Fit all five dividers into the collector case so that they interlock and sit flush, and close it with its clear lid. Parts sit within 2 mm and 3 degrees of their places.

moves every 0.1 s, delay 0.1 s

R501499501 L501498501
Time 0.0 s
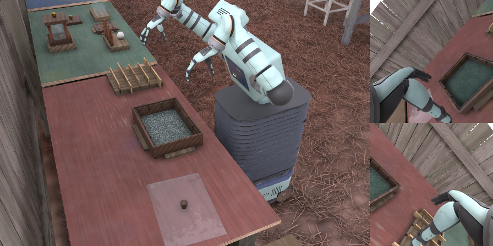C538 R469662606500600500407500462081t513490603i518589604m503590605e487648683 L516658523500600500593500538081t513510603i518411604m503410605e585660496

R501496501 L502496501
R502490502e504490501 L503491502e503491502
R504484502499500501500e509481504 L503484503499500501500e507482503
R505478503e510475504 L504478503e509476504
R504476503e510474502 L504476502e507474504
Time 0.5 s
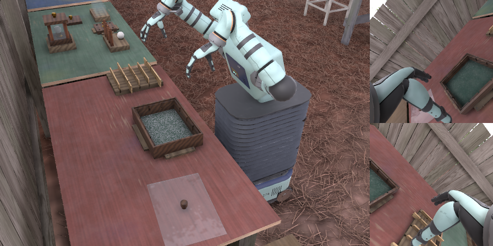C538 R469657606499600499407499462081t513490603i518589604m503590605e490643684 L517654523499600499593501538081t513510603i518411604m503410605e587655497

R501473501e510472500 L502473502e505472505
R500474501e509474499 L500473501e504473505
R500478501e508476500 L499477501e504475504
R500478501e507477499 L500477501500500501500e505476504
R501479501500500501500e506478499 L501478501e505477504
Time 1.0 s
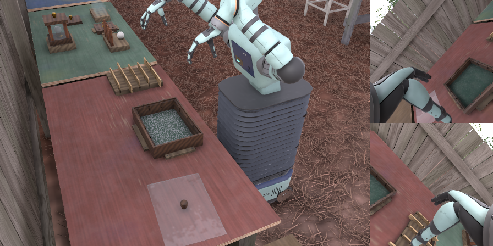C538 R470643606500600499407499462081t513490603i518589604m503590605e496628686 L518640523499600500593501538081t513510603i518411604m503410605e591640500

R501480501e506479499 L501479501e504477504
R501480501e506480499 L501480501e503478504
R500481501e505481499 L500481501e502480503
R500480501e505481498 L500481501e502479503
R500480501e505481498 L500480501e502478504
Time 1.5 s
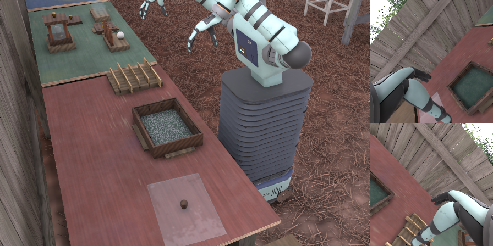C538 R470633606499600500407499462081t513490603i518589604m503590605e500615686 L518629523499600500593501538081t513510603i518411604m503410605e594628502

R501482501e504482498 L501482501e501480503
R500482501e504481498 L500481501500500500500e501479503
R500479501e505479498 L500479501e501477504
R500479501e505480497 L500478501e501477504
R500480501e504481497 L500480501e500479504
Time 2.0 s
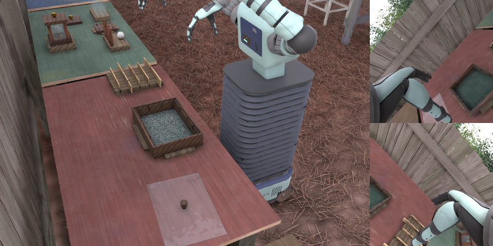C538 R470622606499600500407499462081t513490603i518589604m503590605e503604686 L517619523499600500593501538081t513510603i518411604m503410605e596615504

R500481500500500499500e504481497 L500480501e500479503
R500481500e504481497 L500480500500500500500e501478504
R499482501e503483498 L499482500e500479503
R500486501e502484499 L500486501500500500500e501482502
R500492501e501490499 L500492501e500488501
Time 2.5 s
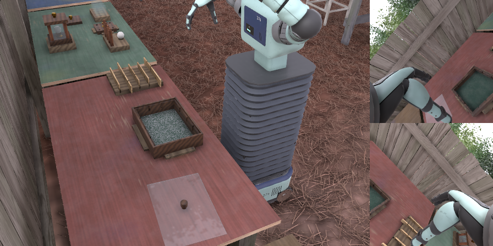C538 R469612606500600500407500462081t513490603i518589604m503590605e506593685 L517609523499600500593500538081t513510603i518411604m503410605e598603506

R500498501 L500497501e498495501
L500499501500500499500
R500497501500500500500
hold
hold
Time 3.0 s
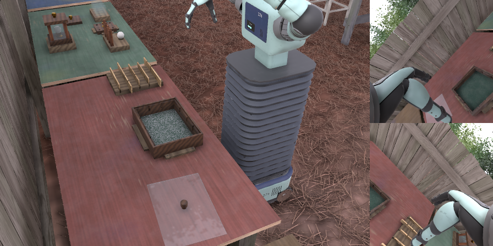C538 R469612606500600500407500462081t513490603i518589604m503590605e506590685 L516608523501600500593499538081t513510603i518411604m503410605e598600506

R502497502 B501501500
B507506502
B517514506
B528522510
L496503491501500500500 B537529512
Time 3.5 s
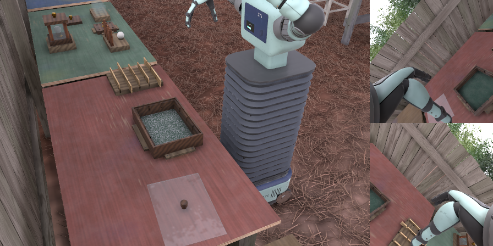C538 R467611601500600499408499461081t513490603i518589604m503590605e504590680 L516607519500600499592500539081t513510603i518411604m503410605e597600502

B543534514
B546537515
B545536515
B540532513
B532525511
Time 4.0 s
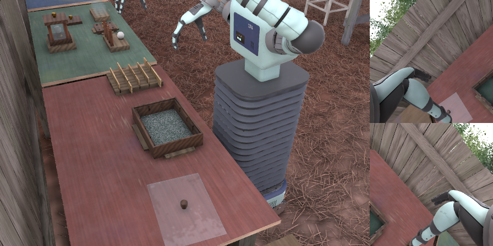C538 R453612563500600500410501456081t513490603i518589604m503590605e487590649 L506609483500600501590499544081t513510603i518411604m503410605e590600476

B522518508
B511509504
hold
hold
hold
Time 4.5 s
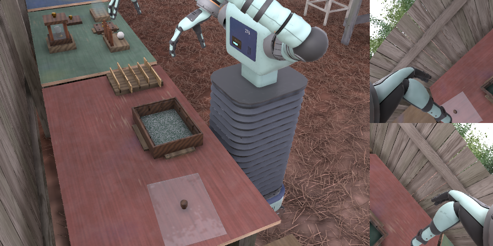C538 R450612553500600500411500455081t513490603i518589604m503590605e481590635 L505608474500600500589500546081t513510603i518411604m503410605e588600464

hold
hold
hold
hold
hold
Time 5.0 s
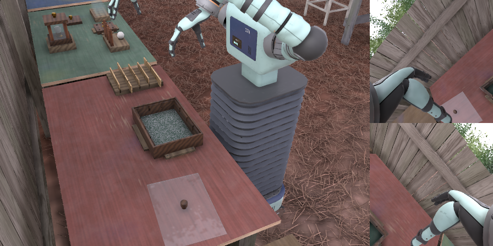C538 R450612552500600500411500455081t513490603i518589604m503590605e481590634 L504608473500600500589500546081t513510603i518411604m503410605e587600464

hold
R500509513t500501500i500499500m500499500 L500512499500496500500
R497522522t500506501i500494501m500493500 L499529493500492500500
R494532531500501500500t500511501i500489501m500488500 L497543489500488500500
R493539539t500515501i500486501m500488500 L497552488500485500500
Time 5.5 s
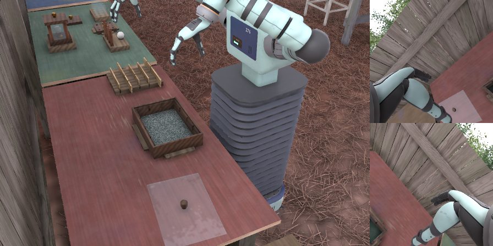C538 R449618559500600500411499455079t513493604i518585605m503586605e479593640 L504617472500600500585500553081t513510603i518411604m503410605e589602463

R494542543500501500500t500513500i500488500m500488500 L497556487499485500500
R495542544t500511500i500489500m500488500 L498557487499484500500
R495542543500501500500t500512500i500490500m500488500 L499557487500484500500
R494542542t500512500i500489500m500488500 L498557486500484500500
R494542542500501500500t500506500i500497500m500499500 L497557485500484500500
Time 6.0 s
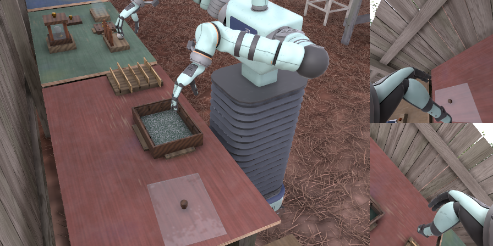C538 R445643582499600499410498457041t513512605i518566606m503566605e479604664 L502649464500600500565500576081t513510603i518411604m503410605e590612460

R494543542500501500500t501519496i500488498m500495499 L498555486499485500500
R494543542500501500500t500502500i500497500m500497500 L499546488499488501500
R494543542500501501500t501509498i500491498m500494499 L499534492500491501500
R495542543500502501500t500494501i500503500m500498500 L500517496500495500500
R495542543 L501504499
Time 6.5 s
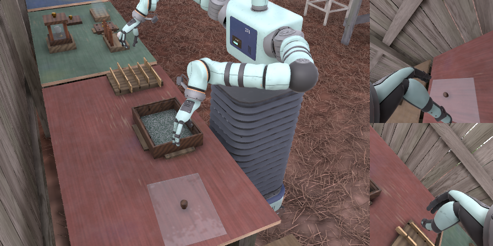C538 R442667605498600499409497458020t513525603i518555604m503559605e488614684 L501675457500600500546500589081t513510603i518411604m503410605e584622458

R495542542500501500500i500504501
R494543542
R494543541500501501500
R494543540
R495541534500501500500
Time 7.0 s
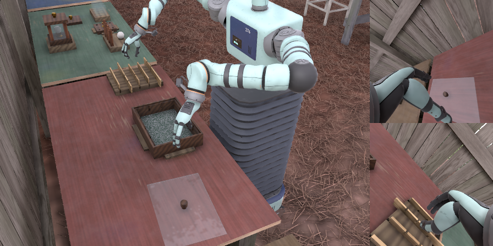C538 R438692628497600499408497460028t513519604i518560605m503559605e498618694 L501675457500600500546500589081t513510603i518411604m503410605e584622458

R497537525
R499527514
R500516505
R501508501500501501500
R501504500
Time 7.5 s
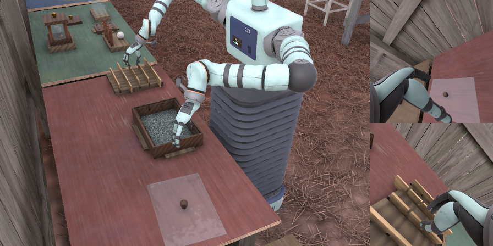C538 R437708637497600499408497461028t513519604i518559605m503559605e498622695 L500675457500600500546500589081t513510603i518411604m503410605e584622458

R501503499
R501502499
R501501500
hold
hold
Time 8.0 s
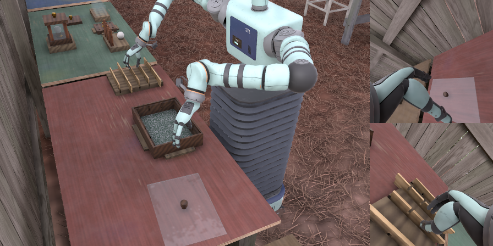C538 R437710637496600498408496461028t513519604i518559605m503559605e497624695 L501675457500600500546500589081t513510603i518411604m503410605e584622458

hold
hold
hold
R502497500 L502498500
L502497500
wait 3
R502504500t500505500i500495500m500496500
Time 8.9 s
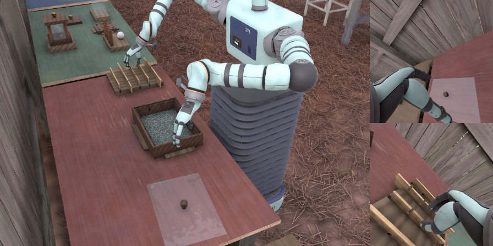C538 R437710637496600498408496461028t513519604i518559605m503559605e497623695 L501674457500600500546500589081t513510603i518411604m503410605e584622458

R503510499
R502513499i500495500m500496500e492506494
R501513499t500504500i500495500m500496500e492506494
R501513500i500495500m500496500e493509495
R501512501t500503500i500495500m500496500e495510497
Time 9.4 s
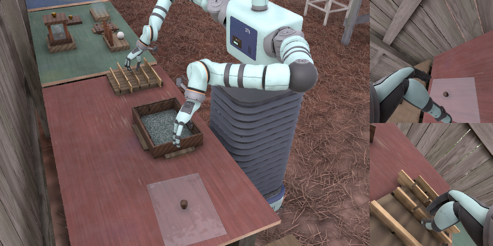C538 R437715637496600498408496461017t513524604i518554605m504555605e494626693 L501674457500600500546500589081t513510603i518411604m503410605e584622458

R501508500t499503500i500495500m500495500
R501506500t499504500i500496500m500496500 L502499501
Rm500496500
Rt500504500i500499499
Rt501508497i499493497m500498499
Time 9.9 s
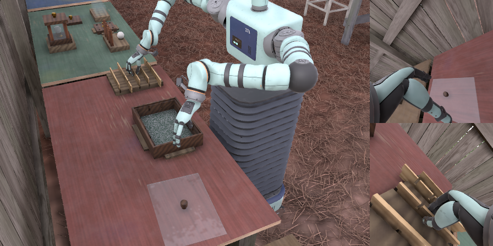C538 R437720637496600498408496461006t512529604i518548606m504548605e493629693 L501674457500600500546500589081t513510603i518411604m503410605e584622458

Rt503519492i499485494m500494497
Rt504526486i499480491m500491495
Rt504527485i498479489m501491495
Ri498480489
Rt503524487
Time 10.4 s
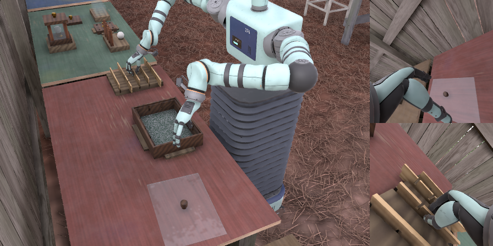C538 R437720637496600498408496461000t513533603i517546605m503547604e493629693 L501674457500600500546500589081t513510603i518411604m503410605e584622458

Rt504523488i498481490
Rm499492496
Rt504523488
hold
hold
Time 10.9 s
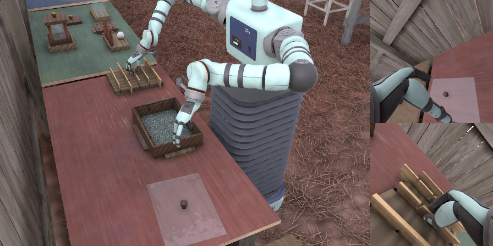C538 R437720637496600498408496461000t513533603i518546605m503547604e493629693 L501674457500600500546500589081t513510603i518411604m503410605e584622458

hold
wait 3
R502499500500500499500
hold
hold
R502484501
